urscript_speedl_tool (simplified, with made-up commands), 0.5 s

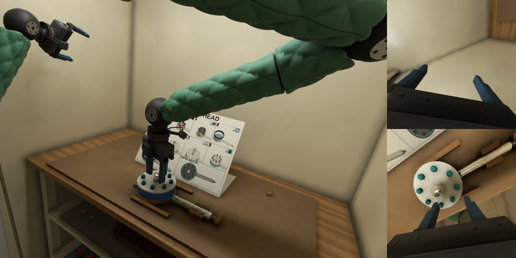R -78 372 605, 0 100 0, 69 0 -72, 60. L -463 17 897, 28 22 93, -58 82 -1, 110. Base. Camera 486, 4 32 95, 99 -12 0

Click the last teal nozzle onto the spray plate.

right: speedl(in_tool([0.077, 0.157, -0.109, 0.00, 0.00, 0.00]), a=5)
right: rq_move(116)
left: speedl(in_tool([0.000, -0.001, -0.002, 0.00, 0.00, 0.00]), a=5)
left: rq_move(0)
set_base([0.000, 0.000, 0.000])
